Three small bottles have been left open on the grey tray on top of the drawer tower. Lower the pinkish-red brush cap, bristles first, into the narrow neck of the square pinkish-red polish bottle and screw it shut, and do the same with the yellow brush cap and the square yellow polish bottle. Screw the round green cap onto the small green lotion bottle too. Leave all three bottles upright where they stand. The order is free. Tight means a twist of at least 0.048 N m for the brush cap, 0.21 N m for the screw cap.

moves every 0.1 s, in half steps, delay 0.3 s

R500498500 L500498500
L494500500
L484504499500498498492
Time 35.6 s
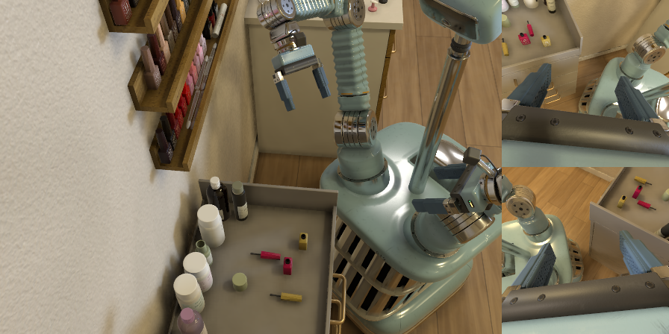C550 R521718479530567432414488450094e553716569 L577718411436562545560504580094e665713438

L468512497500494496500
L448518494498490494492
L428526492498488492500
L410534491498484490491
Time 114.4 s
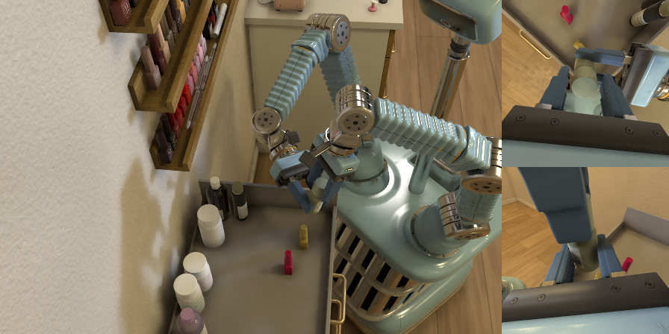C550 R522735414545525414417476450035e537705531 L522724418476597495452493587047e607705416

L502496502526392507500
L502496500526392507500
L502496502526390507500
L502496500526392507500
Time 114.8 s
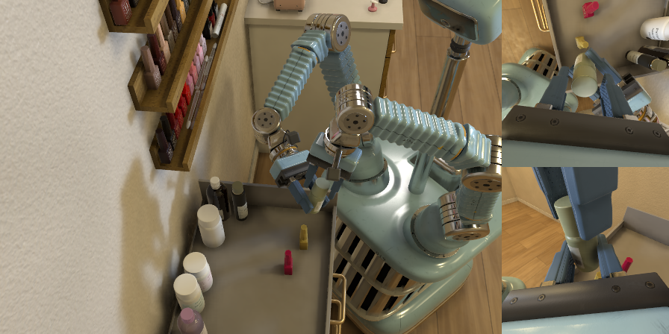C550 R522735414545525414417476450035e537705531 L522724419476597494409479535047e607705417

L502496500528392507500
L502496500528398509500
L502496502527408515500
L504496502527428527500
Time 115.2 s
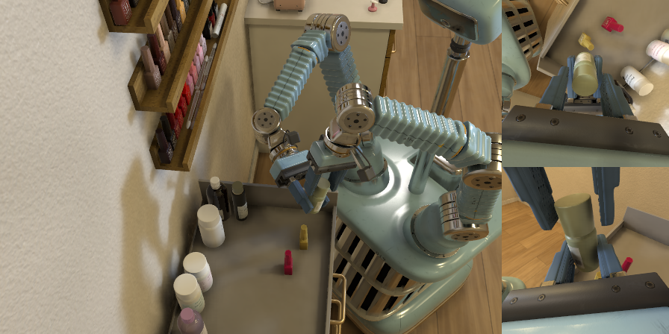C550 R522735414545525414417476450035e537705531 L523724419476597494413475458047e607705418

L504494502525452539500
L506494500524470549500
L504494500522480555500
L506492500520488557500
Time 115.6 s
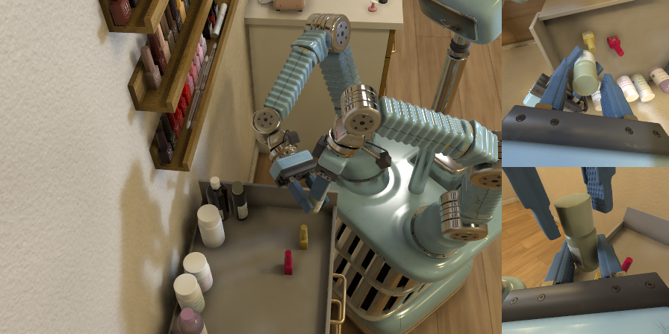C550 R522735414545525414417476450035e537705531 L523723419465594496463483409047e617704417

L506490502518492553500
L506490502515494544500
L506492502511496530460
L504494500507498518460
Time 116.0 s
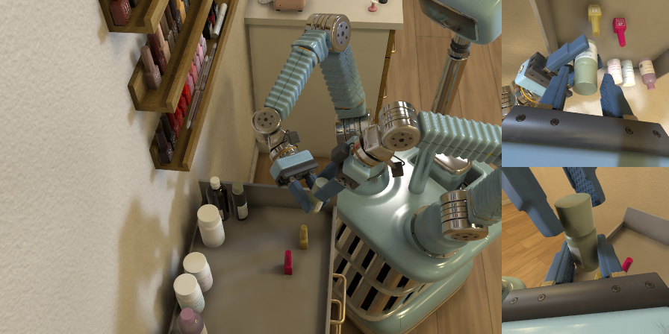C550 R522735414545525414417476450035e537705531 L523723418433575503482488402047e640707415

L502496500502498508460
L502498502500500502467
hold
hold
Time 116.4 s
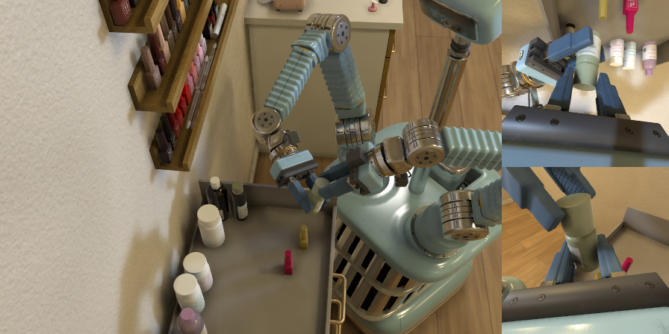C550 R522735414545525414417476450035e537705531 L524722418421561506487492401033e647709415

hold
hold
hold
hold
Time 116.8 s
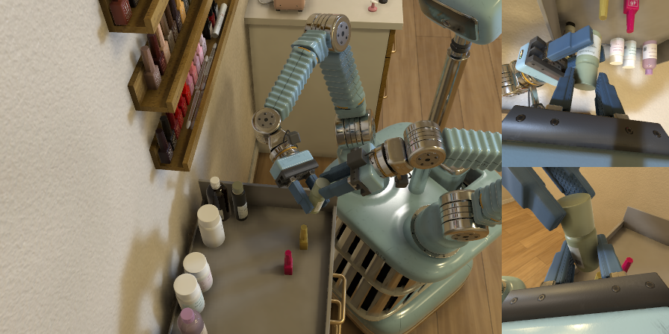C550 R522735414545525414417476449035e537705531 L524722418420560506487492401032e648709415

hold
hold
R500496502500500500523
hold
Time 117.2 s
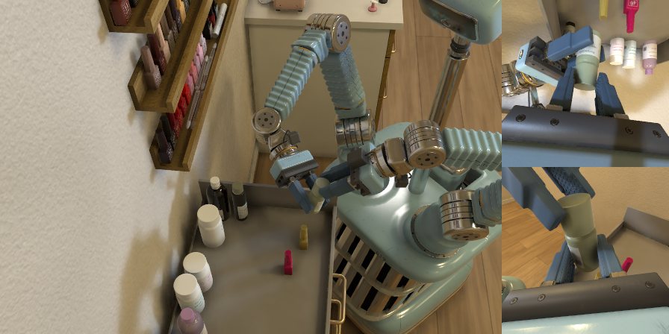C550 R522735414545525414417476449035e537705531 L524722418420560506487492401032e648709415

hold
hold
hold
R496494510
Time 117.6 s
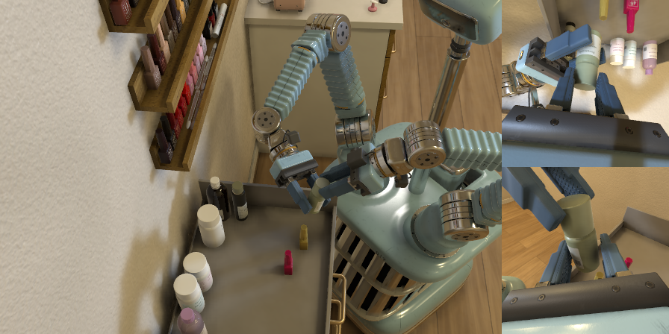C550 R522735414545525414417476449057e537705531 L524722419420560506487492401032e648709415

R489492522 L500496500
R477486545 L492500498500500498500
R470480559 L480506495
R464476569 L462512487502500496500
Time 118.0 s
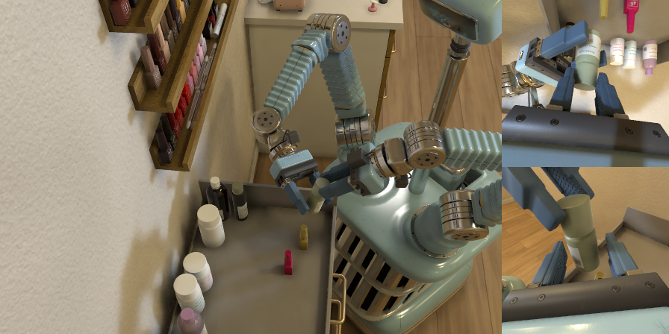C550 R521735416545525414417476449058e537705533 L524722419420560506487492401032e648709415

R466478565 L447518482502500492500
R474484551 L431528474502500490500
R485488535 L417534471502500488500
R493492516 L411534467504500488500
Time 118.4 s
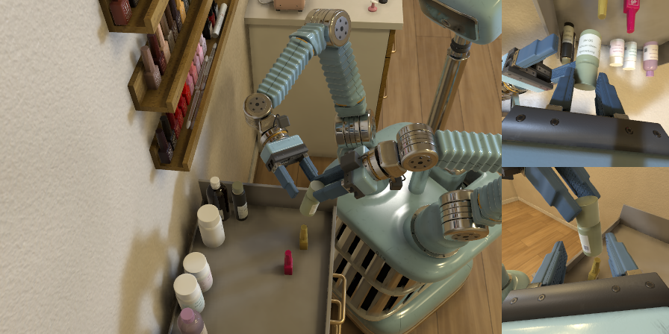C550 R516732426545525414417476450058e538706539 L520724417422562506487493401032e643707415

L409536467504500488500
L411536467504500488500
L411534467504500488500
L413534469502500490500
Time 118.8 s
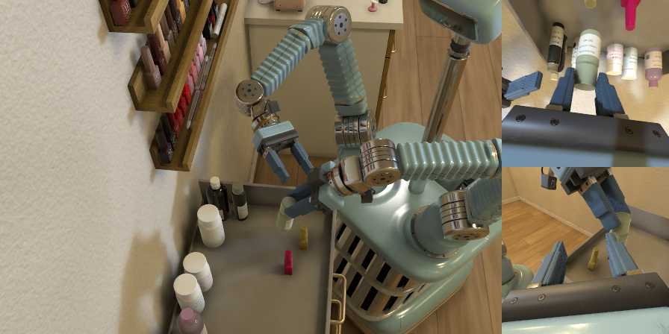C550 R512730434545525414417476450058e539707543 L503731411428569508486496401032e624705414

L415536473502500490500
L423536483502500494500e404532501
L430538488502500496500e416532503
L444532498
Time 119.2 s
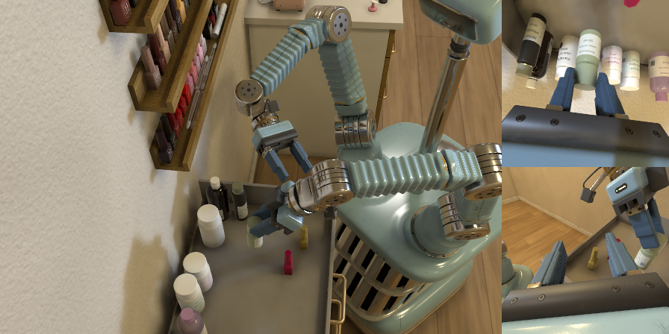C550 R511730434545525414417476450058e539707543 L482740404435576509485499401032e596709412

L460526501
L474516503
L484510503500500500500
hold
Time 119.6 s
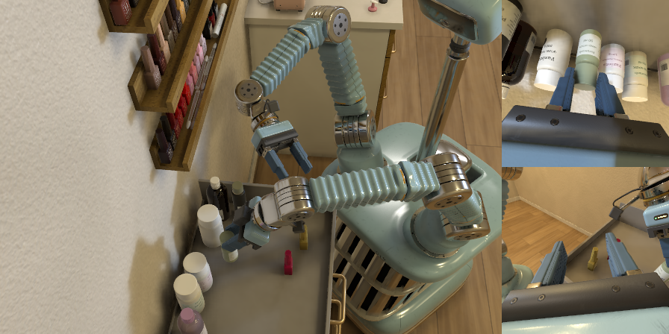C550 R511730434545525414417476450058e539707543 L470747402438578510485501401032e584714413

L500500502
hold
hold
hold
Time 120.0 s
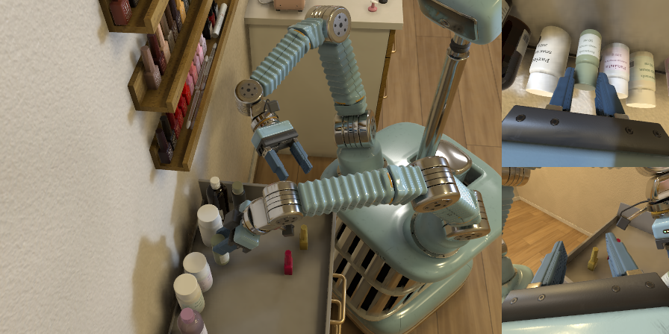C550 R511730434545525414417476450058e539707543 L465750403438578510485501401032e580716413

hold
hold
L504494500
hold
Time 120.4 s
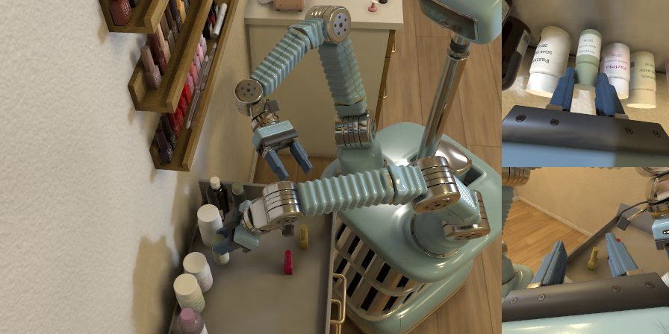C550 R511730434545525414417476449058e539707543 L465750403438578510485501401032e580716413

hold
L502496500
hold
hold
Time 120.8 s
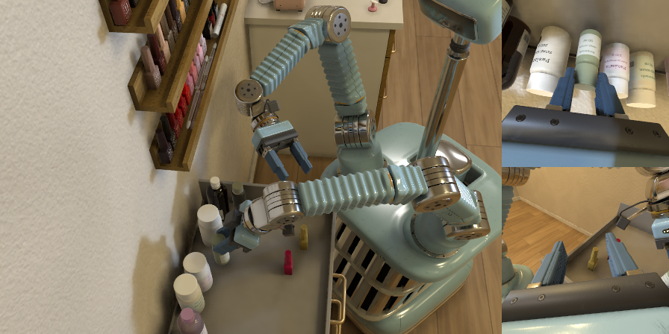C550 R511730434545525414417476449058e539707543 L466750403438578510485501401032e580716413

hold
hold
hold
hold
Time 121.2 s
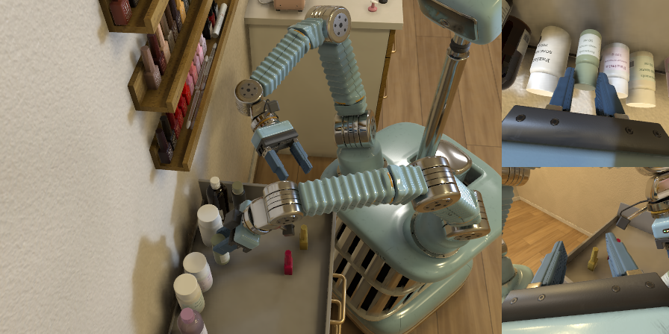C550 R511730434545525414417476449058e539707543 L466750403438578510485501401032e580716413

hold
L496498500
L486500502
L476504505
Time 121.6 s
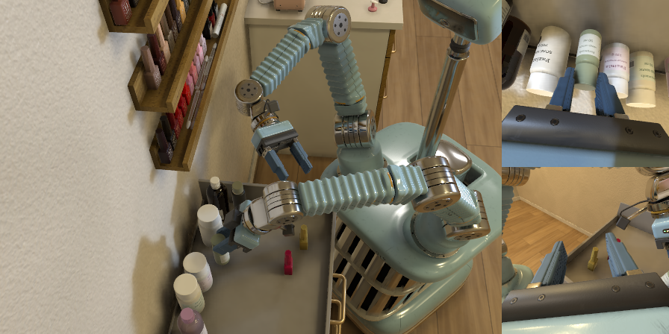C550 R511730434545525414417476449058e539707543 L466750403438578510485501401032e580716413

L470508505
L474510503498500502500
L482510503
R504496500 L492504502
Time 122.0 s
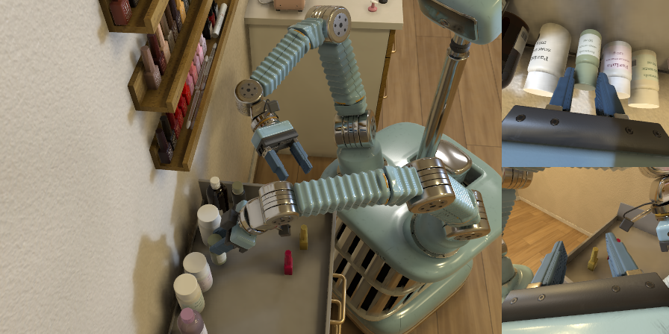C550 R511730434545525414417476450058e539707543 L462751403438578510485501401032e575719414

L498504502
L502500500
hold
hold
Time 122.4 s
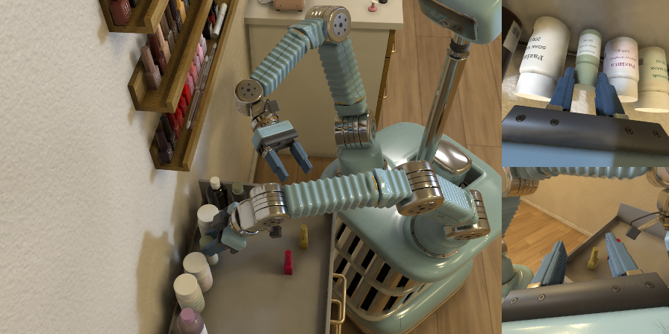C550 R512730434545525414417476450058e539707543 L458753404437577510485500401032e573720414

hold
L502498500500500500510
L502498500500500500507
hold
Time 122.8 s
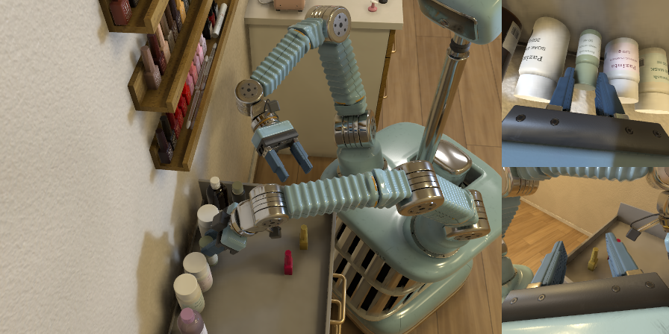C550 R512730434545525414417476449058e539707543 L458753404437577510485500401032e573720414

L504496500
L506494500
L508492500
L516488497
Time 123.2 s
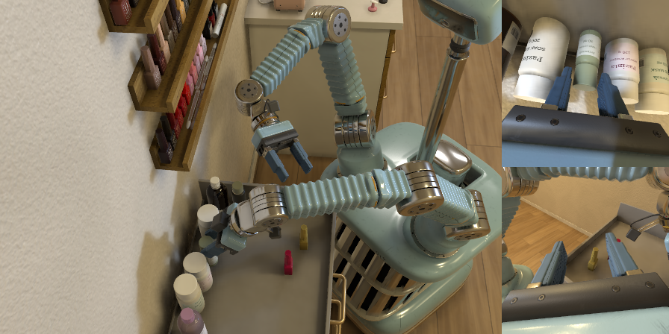C550 R512730434545525414417476449058e539707543 L458754404437577510485500401039e573720414

L526482497
L538472495
L550460494
L562450492500500500507
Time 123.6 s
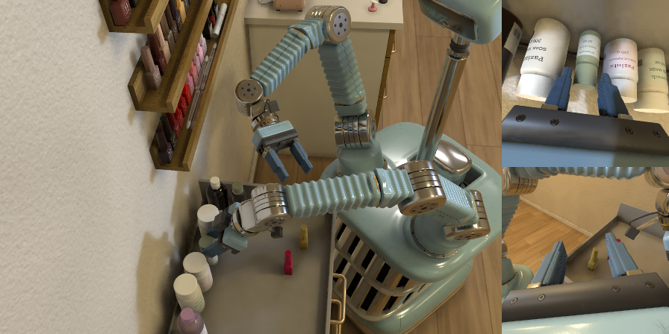C550 R512730434545525414417476449058e539707543 L460753404437577510485500401039e574719414

L570442490
L568440490500500500506
L560446492
L548458494500500498503
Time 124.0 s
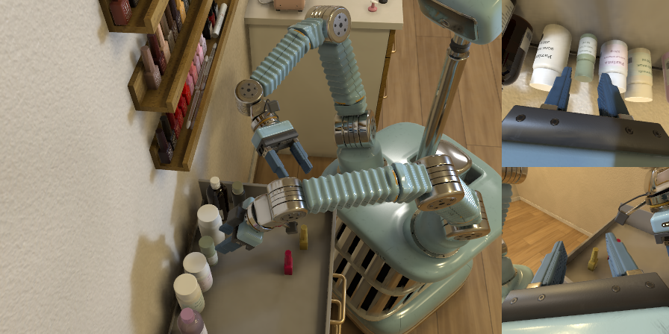C550 R512730434545525414417476449058e539707543 L471744402437577510485500401046e586712413

L534470495
L520482497
hold
hold
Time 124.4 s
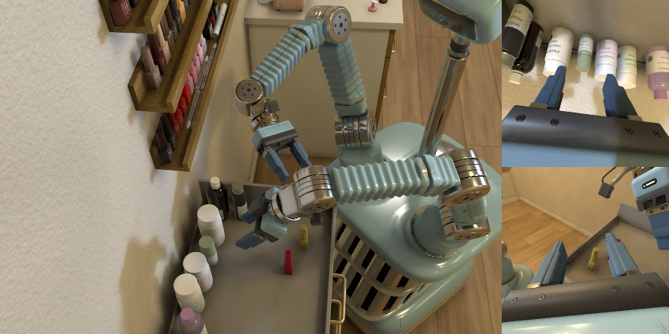C550 R512730434545525414417476449058e539707543 L482735400437577510485500401055e594709413

hold
hold
hold
hold
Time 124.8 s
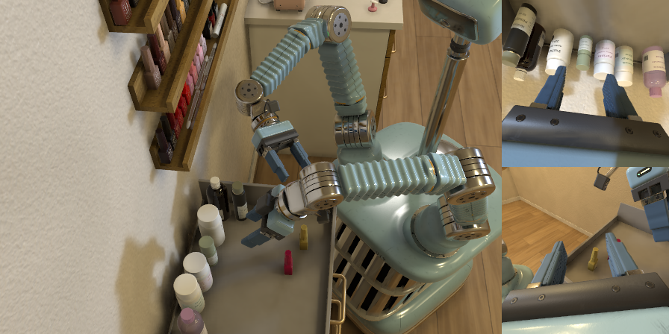C550 R512730433545525414417476449058e539707543 L483734400438578510485500401055e595709413

hold
hold
hold
hold
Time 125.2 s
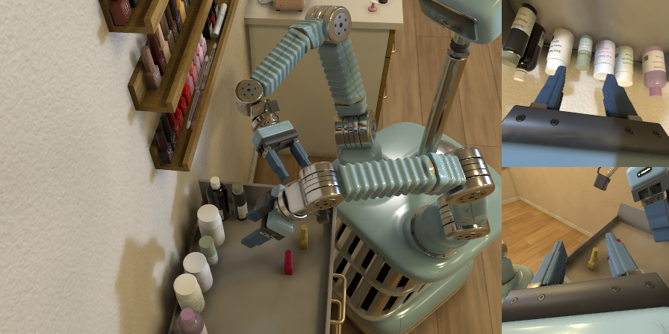C550 R512730434545525414417476449058e539707543 L483734400438578510485500401055e595709413

hold
hold
hold
hold
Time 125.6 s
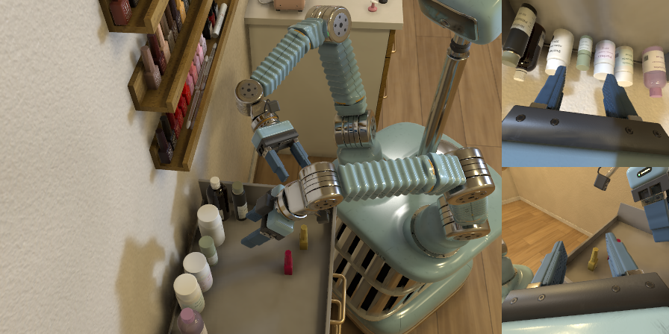C550 R512730434545525414417476449058e539707543 L483734400438578510485500401055e595709413

hold
hold
hold
hold
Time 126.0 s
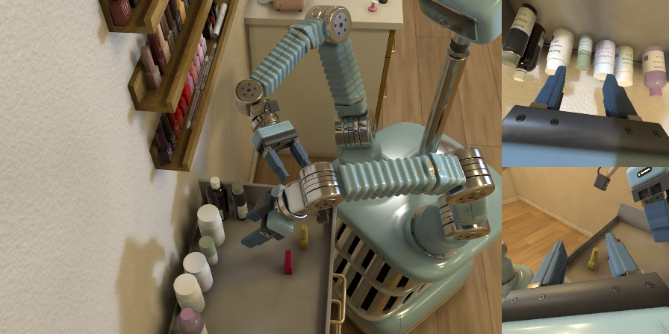C550 R512730434545525414417476449058e539707543 L483734400438578510485500401055e595709413

hold
hold
hold
hold
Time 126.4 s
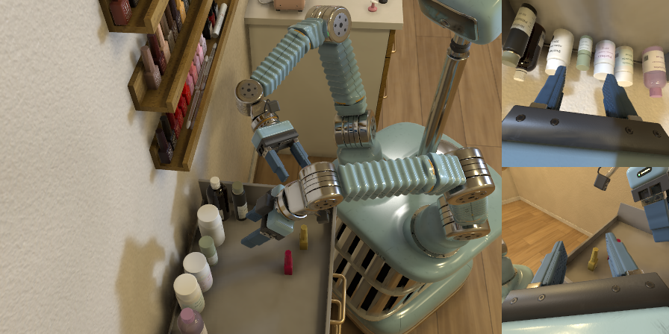C550 R512730434545525414417476449058e539707543 L483734400438578510485500401055e595709413

done
